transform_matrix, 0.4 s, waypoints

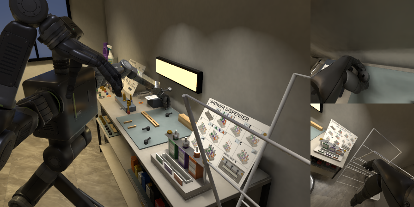R 321 -341 549, 0 0 -100, 89 45 0, 96, tips 15 -12 123, 21 106 124, 4 106 125, -13 107 122, -28 104 102. L 302 821 25, 14 -2 -99, -21 -98 -1, 31, tips 15 -24 125, 24 -69 126, 6 -70 126, -10 -40 66, -21 -39 60. Base. Camera 596 -845 736, -21 90 -37, 98 22 -2
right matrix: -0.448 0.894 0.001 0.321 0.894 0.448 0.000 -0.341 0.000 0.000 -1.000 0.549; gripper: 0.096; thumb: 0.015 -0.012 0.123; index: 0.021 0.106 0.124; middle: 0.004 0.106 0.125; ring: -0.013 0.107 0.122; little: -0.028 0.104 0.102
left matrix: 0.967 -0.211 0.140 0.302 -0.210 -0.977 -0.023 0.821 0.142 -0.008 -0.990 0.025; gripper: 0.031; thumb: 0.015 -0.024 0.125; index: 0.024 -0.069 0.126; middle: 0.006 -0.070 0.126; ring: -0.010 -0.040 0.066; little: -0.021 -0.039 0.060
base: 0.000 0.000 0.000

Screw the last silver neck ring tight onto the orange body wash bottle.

right matrix: -0.448 0.894 0.000 0.321 0.894 0.448 0.000 -0.341 0.000 0.000 -1.000 0.549
left matrix: 0.967 -0.211 0.140 0.302 -0.210 -0.977 -0.025 0.821 0.142 -0.006 -0.990 0.031; gripper: 0.012; thumb: 0.017 -0.046 0.118; index: 0.022 -0.056 0.122; middle: 0.006 -0.059 0.122; ring: -0.010 -0.040 0.061; little: -0.020 -0.040 0.055
